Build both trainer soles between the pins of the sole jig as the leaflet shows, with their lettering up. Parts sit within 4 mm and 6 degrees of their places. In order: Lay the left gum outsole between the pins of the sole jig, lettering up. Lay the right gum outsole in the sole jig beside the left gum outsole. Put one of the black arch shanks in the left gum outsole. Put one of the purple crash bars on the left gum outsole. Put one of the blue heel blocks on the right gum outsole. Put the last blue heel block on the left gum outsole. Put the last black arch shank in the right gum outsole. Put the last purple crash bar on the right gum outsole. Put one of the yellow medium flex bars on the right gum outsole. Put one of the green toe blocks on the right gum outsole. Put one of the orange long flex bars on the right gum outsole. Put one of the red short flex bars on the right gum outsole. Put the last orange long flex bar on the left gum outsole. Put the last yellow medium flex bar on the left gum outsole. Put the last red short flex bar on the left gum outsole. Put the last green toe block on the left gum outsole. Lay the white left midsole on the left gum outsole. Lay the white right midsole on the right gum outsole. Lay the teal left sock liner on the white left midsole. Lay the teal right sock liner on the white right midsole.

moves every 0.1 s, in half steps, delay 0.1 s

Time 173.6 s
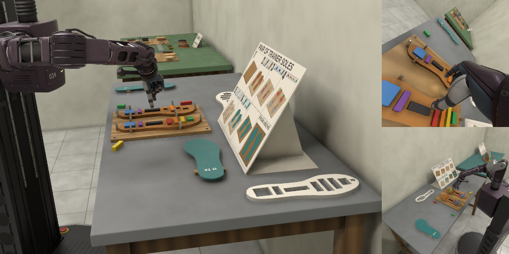C520 R462603599511599500506500600044t512501605i513578606m505537563r491534555l482532550e421545527

R445502395499518508500e410498422
R445508395499518510500e407500432
R447510395501518510500e402508439
R448512397501518508500
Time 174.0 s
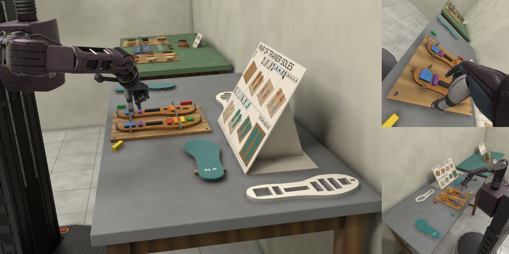C520 R450603576505600499519500598044t512501605i513578606m505537563r491534555l482532550e401545510

R450514402501518508500
R460516426499514506500
R475518452499508504500
R489512478
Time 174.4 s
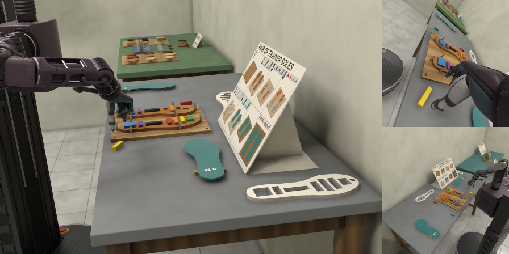C520 R440606557501600500530500595044t512501605i513578606m505537563r491534555l482532550e382549501

hold
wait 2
R500500502
R500502502t500498500i500502500
R497514504
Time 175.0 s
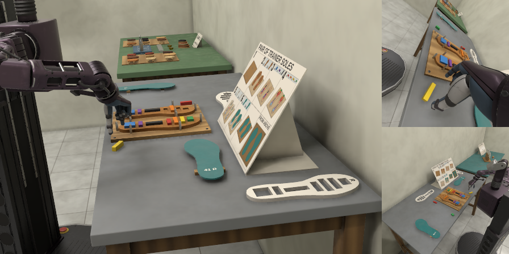C520 R439608555500600500531500595044t512501605i513578606m505537563r491534555l482532550e379550501

R497530506t500499500i500501500
R495546505t500505500i500495500m500500499l501501499
R495556505500502500500t500501500i500498500l501500500
R497550504t500503500i500497500l500500499e508510501
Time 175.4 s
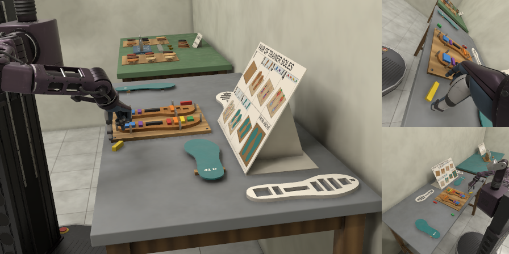C520 R439614556500600500531500595045t512500605i513578606m505537563r491534555l482533550e380552501

R499534504t500498500i500501500l500499500
R500518502t500504500i500496500l500500499
Rt500499500i500502500m500500501l501500500
hold
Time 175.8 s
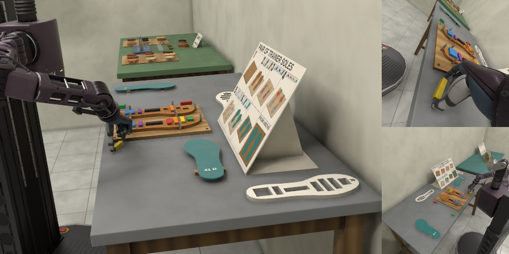C520 R439622556500600500531500595042t512502605i513576606m505537562r491534555l482532550e382554501

Rt500502499i500498499
Rt500502499i500498499
Rt500503500i500497500
Rt500504500i500494500
Rt500505500i500494500
hold
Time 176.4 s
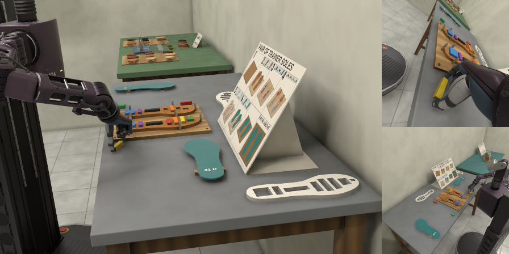C520 R439622556500600500532500595037t512505605i513573605m505537563r491534555l482532550e381554501

Rt500499500i500499500
Rt500504500i500494500m500500499
Rt501510500i501489500m500500497r500500498l500500498
Rt501514499i501486499
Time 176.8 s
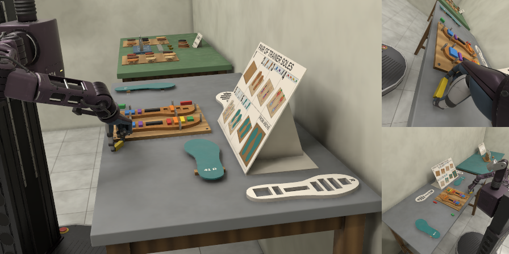C520 R439622556500600500532500595034t512507604i513569605m505537563r491534555l482532550e381554501

Rm500500497r500500498l501500498
Rt501515499i501486498m500500497r500500498l501500498
Rr500500498
Rm500500497r500500498l500500498
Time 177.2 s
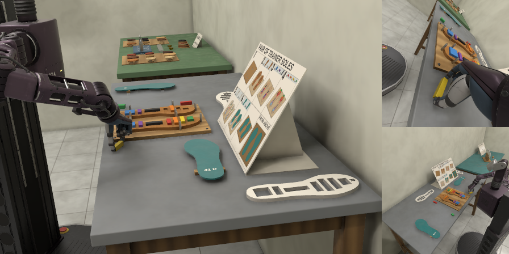C520 R439622556500600500532500595032t513508605i513568606m505537558r491534552l483533547e381554501

Rr500500498l500500498
R500494502
R500470502m500500498r500500498l500501498
R500444502
R500422502
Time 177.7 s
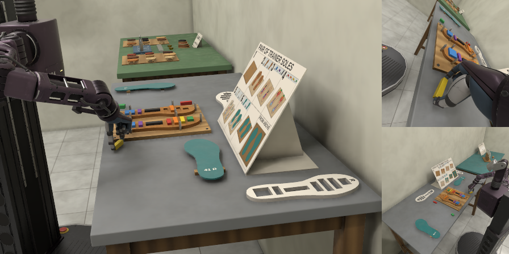C520 R439619556500600500531500595032t513508605i513568606m505537555r492534550l482533545e381553501

R499416504m500501498r500501498l500501499
R499446504
R500480502
hold
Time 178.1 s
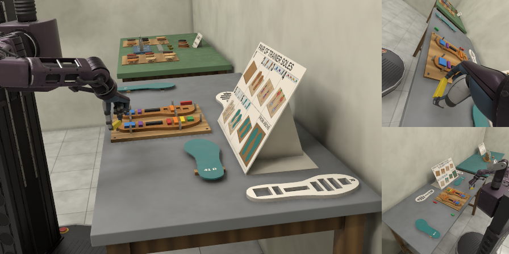C520 R439604556500600500532500595032t513508605i513568606m505538553r492535548l482534543e378549500

R500500502
B500501501
B502507509
B504520525
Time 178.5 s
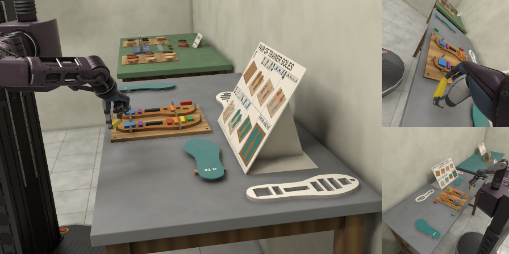C520 R439604556500600500531500595032t513508605i513568606m505538553r492535547l482534543e378549501

B505534542
B506544554
B507551562
B508554566
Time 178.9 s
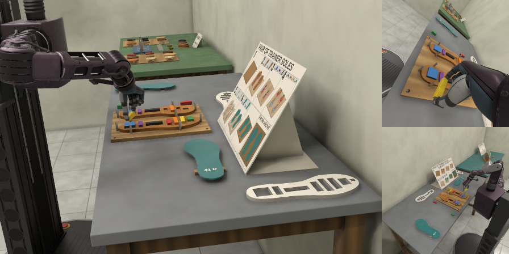C520 R450604579500600500521500598032t513508605i513568606m505538553r492535547l482534543e396549516

B507551564
B506544556
B505534542
B504521525
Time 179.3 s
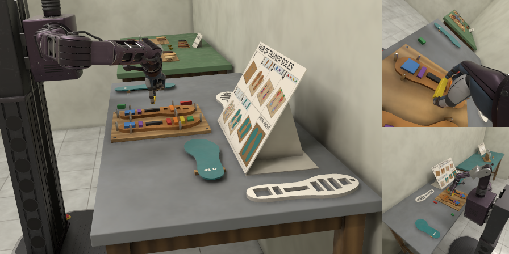C520 R463604620500600499502501600032t513508605i513568606m505538553r492535547l482534543e421549547

hold
hold
hold
hold
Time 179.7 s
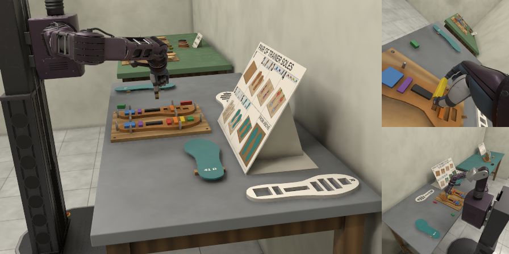C520 R464604629500600500497500600032t513508605i513568606m505538553r492535547l482534543e426549556

hold
hold
hold
hold
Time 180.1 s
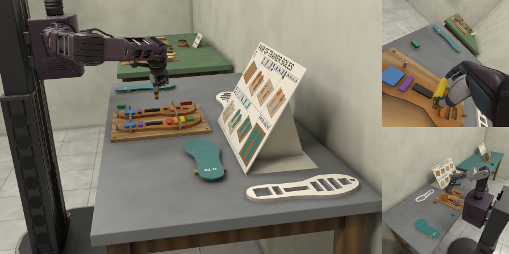C520 R464604629500600500497500600032t513508605i513568606m505538553r492535547l482534543e426549555

R518500499499496506500
R543500498498494512500
R569504496499490518500
R584510492499486522500
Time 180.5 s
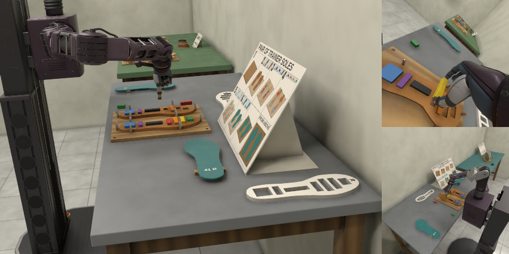C520 R468604628496600499495500600032t513508605i513568606m505538553r492535547l482534543e430549558

R565522495497490518500
R536530499499494510500
R514520500
R502506500
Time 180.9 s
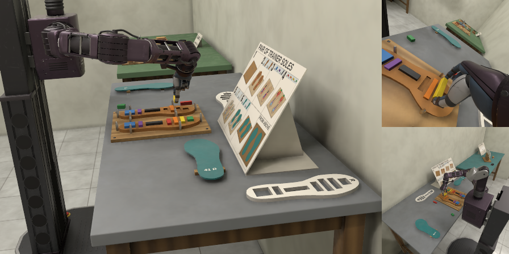C520 R482609627483598498488500599032t513508605i513568606m505538553r492535547l482534543e442552568

hold
hold
hold
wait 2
R503512507492500501500
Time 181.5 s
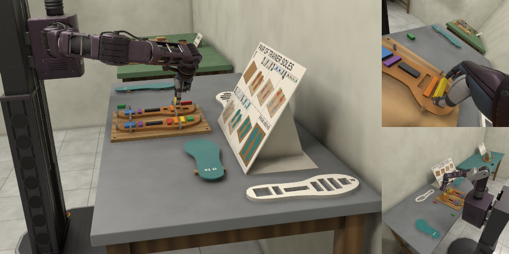C520 R482610627483599498487500599032t513508605i513568606m505538553r492535547l482534543e442553569

R506526511488500500500e519498521
R505526511492500501500
R499520504
R496514501
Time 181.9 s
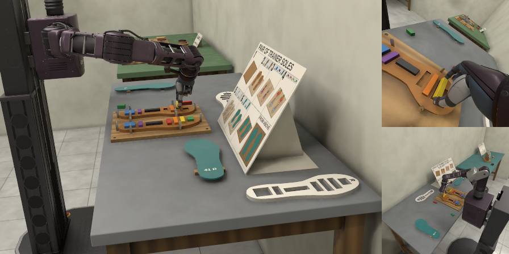C520 R483614628482598493487505599032t513508605i513568606m505538553r492535547l482534543e445553572

R498510502
R499504504
R501502504501500496500
R496502501507500481500
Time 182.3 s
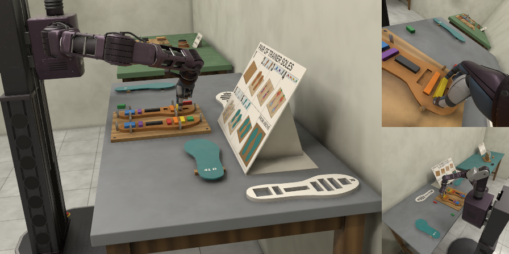C520 R483616628482598493487505599032t513508605i513568606m505538553r492535547l482534543e445554572

R490504497515500468500t500511499i501490499r500501500l500501500
R490502497512500475500t500504500i500497500l500501500
R494500499t500499500i500501500r500499500l500499500
Rt500496500i500503500r500499500l500499500
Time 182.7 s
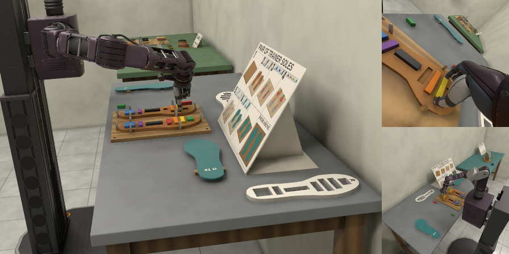C520 R483617628498600499488500599033t512508605i513569606m505538553r492535547l482535543e440555566

R500498502t500495500i500506500
Rt500492500i500510500m500499504r500500502l500500501
Rt500496500m500498506r500499505l501499504
Ri500503500m500499506r500500504
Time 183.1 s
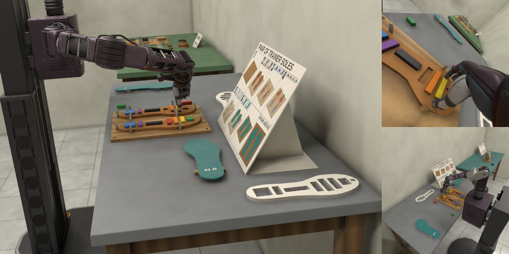C520 R483617628498600499488500599042t512502605i513575606m505537554r492534548l481534543e439555566

Rm500500505r500500503
Ri500499500m500501504r500500502l500500501
R498500502500500498500l500500501
Rr500500502l500500501
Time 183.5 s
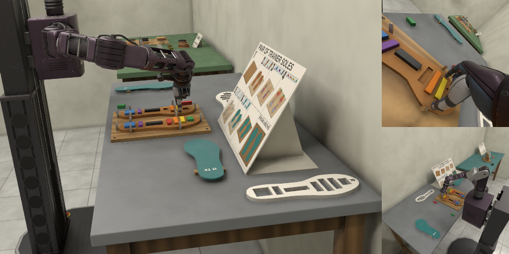C520 R483617628498600499488500599044t512501605i513578606m505536561r492534553l482533547e439555566

Rl500500501
R500498502t500499500i500502500r500500502l500500501
R500490502l500500501
R500480502t500504500i500496500l500500502
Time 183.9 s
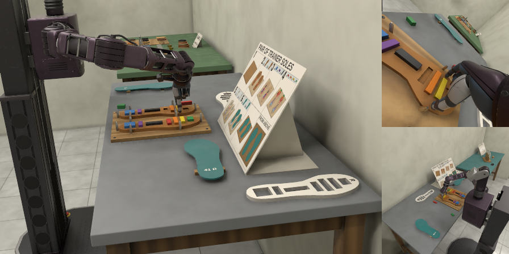C520 R483617628499600500488500599045t512500605i513578606m505537562r492534555l482533548e439555566

R499460506500504500500i500495500
R500444512500514500500t500503500i500497500
R504452527500538500500t500503500i500498500e491468493
R508470542498562500500t500508500i500492500m500500498r500500498l501500498e493462495
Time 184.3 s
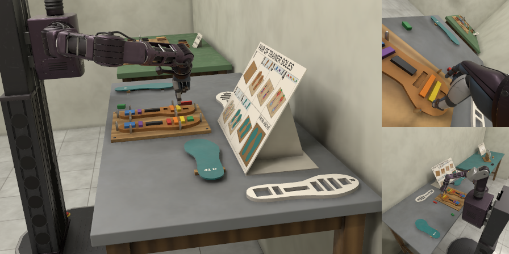C520 R483609629499600500492500600040t512504605i513575606m505537562r492534556l482533550e438552565

R509484548498572500500t500501500i500498500m500499500r499500500l501500500
R509490550500572500500t501498500i500502500m500500501r500500501
R507494550502572498500t500496500r500500501l500500501
R507498550500570498500
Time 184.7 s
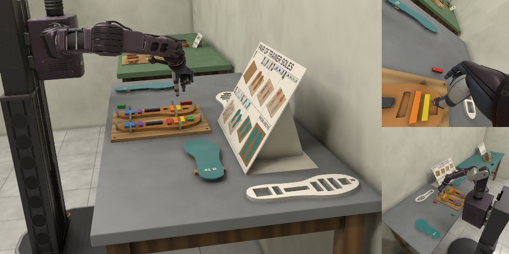C520 R486605638499600499540502592036t513506605i513572606m505536562r491534555l482533550e439545566

R509500550500572500500
R511502550500574500500
R513504550502576498500
R511504550503572496500
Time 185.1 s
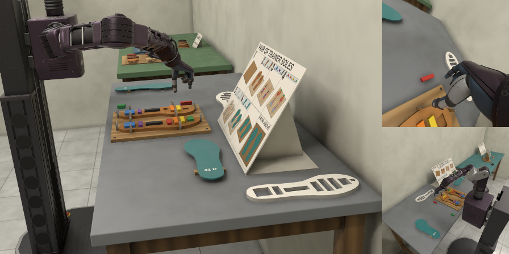C520 R487605648499600499580502560039t512504605i513574606m505537563r492534556l482533550e446542574

R508510540500558498500
R504514527500540498500
R502512514500522498500
hold
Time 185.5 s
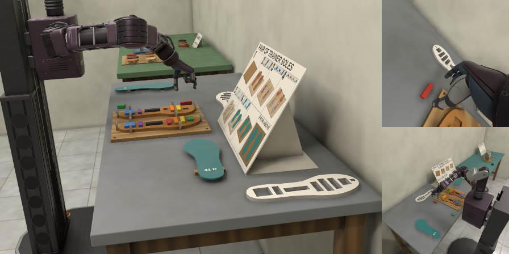C520 R490607656500600500598500521039t512504605i513574606m505537563r492534556l482533550e454544587

hold
hold
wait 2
R495512505t500498500i500502500
R495530507500500502500t500499500i500501500
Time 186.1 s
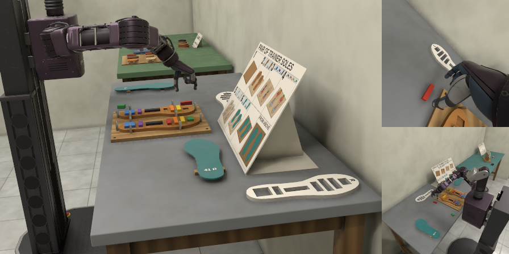C520 R490608657500600500598500518039t512504605i513574606m505537563r492534556l482533550e454545588

R495546507t500505500i500496500m500500499r500500499
R495554507500498500500t500499500i500501500m500499500r500500499
R495548505t500504500i500496500m500500499
R495536503t500498500i500501500m500500501r500500501
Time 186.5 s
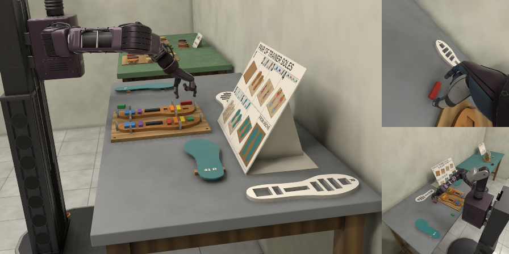C520 R489617658500600500598501518037t512506605i513573606m505537562r492534555l482533550e456551590

R498518502
R498506502
hold
Rt500503500i500497500
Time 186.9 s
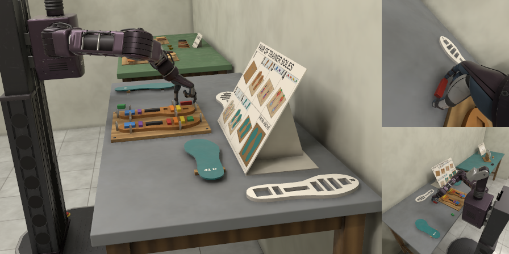C520 R489622658500600500598500519039t512504605i513574606m505537563r492534556l482533550e456554591

Rm500500499
hold
Rt500503500i500497500
Ri500497500
Ri500497500
Rt500503500i500496500
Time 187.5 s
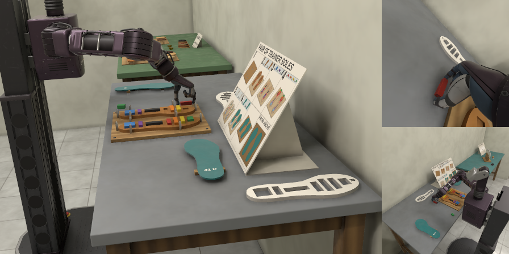C520 R489622658500600500598500519032t512508605i513569606m505537562r492534556l482533550e456554591

Ri500495500
Rt500503500i500495500
Rt500499500i500498500
Rt500505499i500494499r500500499
Rt501511499i501489498m500500497r500500497l500500498
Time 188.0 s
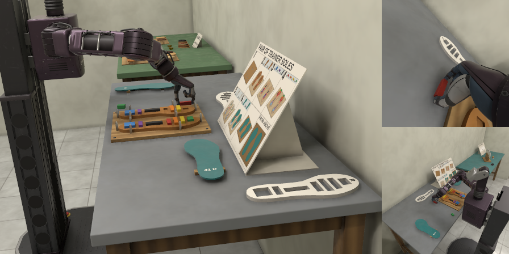C520 R489622658500600500598500519029t512509605i513565606m505537562r492534556l482533550e456554591

Rt501515498i501487497
Rm500500497r500500497l501500498
Rt501516498i502486497m500500497l501501498
Rr500500498
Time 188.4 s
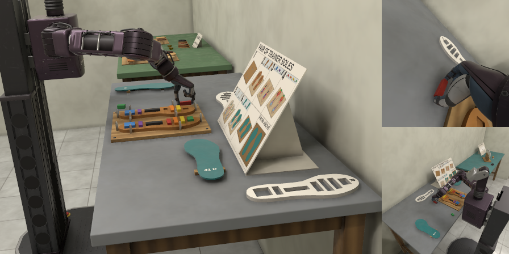C520 R489622658500600500598500519027t513511605i512563605m505537559r492534553l482533548e456554591

Rm500500497r500500498l500500498
R500494502
R500476502m500500498r500500498l500500498e500480498
R498454500500498500500m500500498r500500498
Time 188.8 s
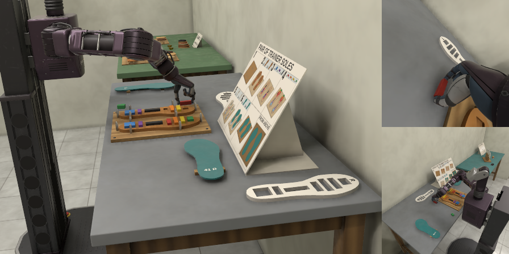C520 R489621658500600500598500518027t513511605i513563605m505537555r492534550l482533546e456554591

R492430489502484500500
R483420475504466501500m500501498r500501498l500501498
R477440462506448503500
R472470456505436505500e445474421
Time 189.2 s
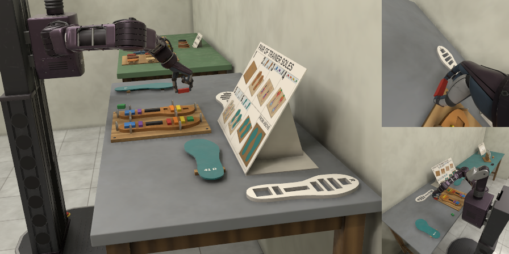C520 R487607655499600502594500535027t513511605i513563605m505537553r492534548l482534543e452546583

R470490453505432505500
R470494453505430507500t501515498r499501500
R473496452505432507500
R474500454505432507500
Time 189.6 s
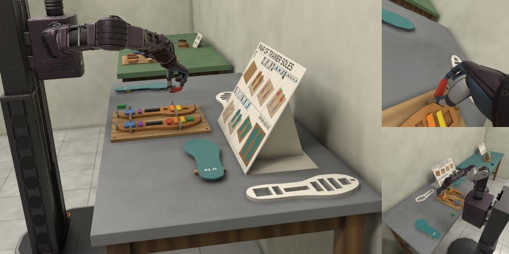C520 R481604644494600504565501576027t513511605i513563605m505538553r492535547l482535543e441542569

R474504454505432507500
R472506454503430508500
R472506456503430508500
R472510459503432508500
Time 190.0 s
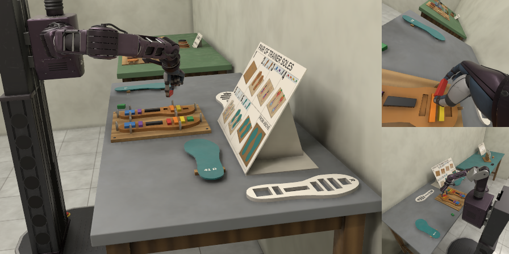C520 R475605634487599502520501598027t513511605i513563605m505538553r491535547l482535543e435547562

R478522469501448506500
R486532482499468504500e511512510
R493524491498484502500e511504510
hold
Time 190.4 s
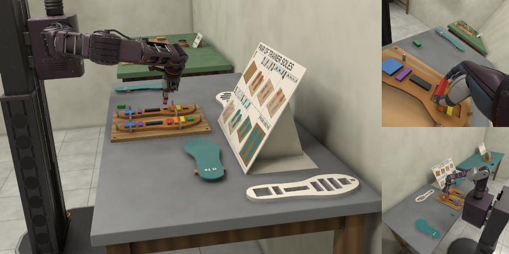C520 R471610628483598498488499599027t513511605i513563605m505538553r491535547l482535543e436551563

R498500502
hold
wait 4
R499512504492500499500
R501524506486500498500
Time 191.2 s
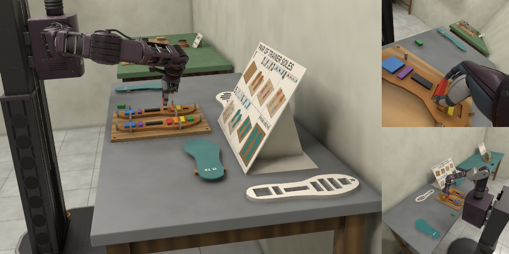C520 R471610627483598498487500599027t513511605i513563605m505538553r491535547l482535543e437551564

R501524506488500498500
R500518502
R498512500
R500510502
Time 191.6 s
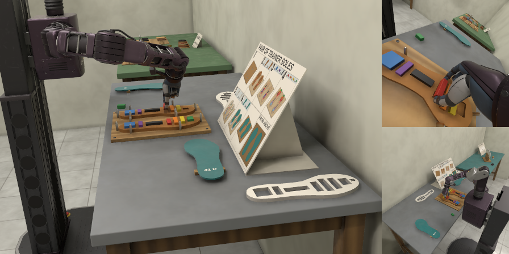C520 R471615628483598490487507599027t513511605i513563605m505538553r491535547l482535543e439551566

R501506504
R501502504501500496500
R496502501509500481500
R490502499517500468500t501511499i500490499r500501499
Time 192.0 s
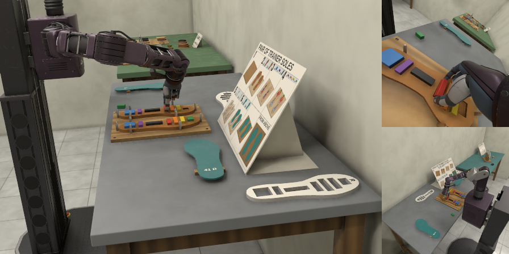C520 R472616628484598491487507599027t513511605i514563605m505538553r491535547l482535543e439552566

R490500497514500474500t500504500i500497500r500501500
Rt500499500i501501500r500499500
Rt500497500i501503500r500499500
Rt500495500i500504500
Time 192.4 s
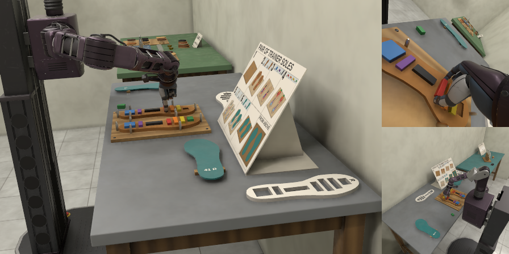C520 R471617628501600499487501599029t513510605i513565605m505538553r491535547l482535543e433553560

Rt500492500i499510500m500499504r500500503l500500502
Rt500496500i499511500m500500505r500499503l500499503
Rt500499500i499510499m500500505r500499506l500498505
Ri500502500m500500505l500499503
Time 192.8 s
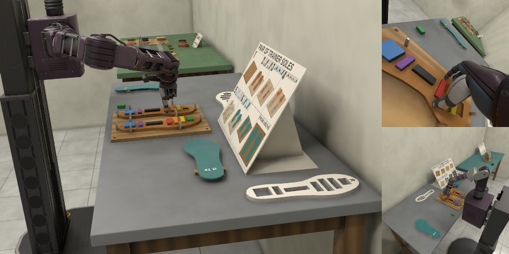C520 R471617628500600499487501599040t512503605i513574606m505537556r491534550l482534545e433553560

Ri500498500m500499504l500500503
Rm500499503r500500502l501500501
Ri500498500m500500502l501500501
Rl501500501
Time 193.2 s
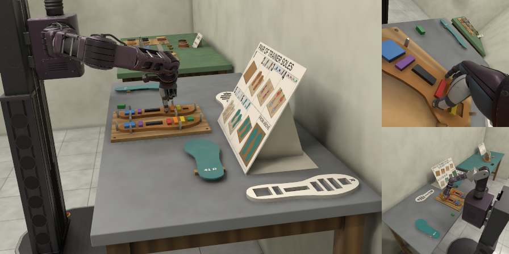C520 R471617628500600499487501599039t513504605i513574605m505537562r492534555l482533549e433553560

R500498502t500499500i500501500r500500501l500500501
R500490502l500500501
R498480502t500503500i500495500
R495462503500498500500i500495500
R489448508502490500500i500495500
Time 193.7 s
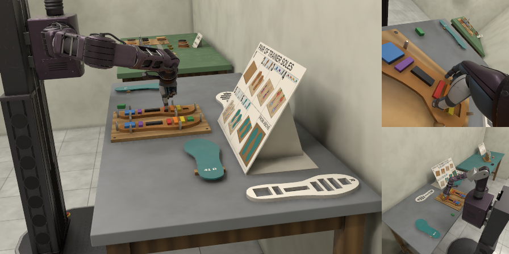C520 R471614628500600499487501599037t513505605i513572605m505537562r492534556l482533550e433553560

R464452527502468500500t500503500i500496500e507476507
R437464545500448500500
R423476556500436502500t500503500
R421486557500432502500t500503500
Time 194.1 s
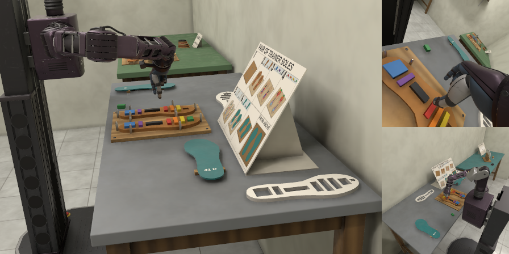C520 R462605634501600500461500592032t512508605i513568605m505537562r492534556l482533550e434549561

R421494557500432500500t500501500i500497500
R421498555500432500500t500506499i500492499m500500499r500500499l500500499
R419502555500432502500t500502500i500498500m500499500r500501500l501500500e553494566
R419506557500432502500i500503500m500500501r500501500e557494583
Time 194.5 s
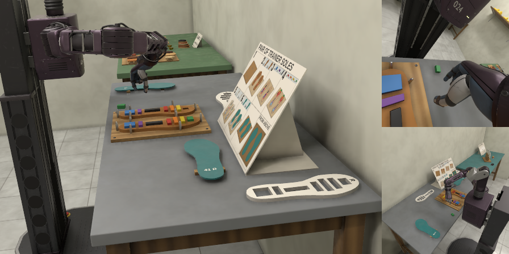C520 R445604646501600500421501561025t513512604i513562605m505537562r492534555l482533549e444548571

R423508558500434502500m500500501r500500501l500500501
R428510552500438500500t500499500
R442514540500452500500
R460518526502468500500
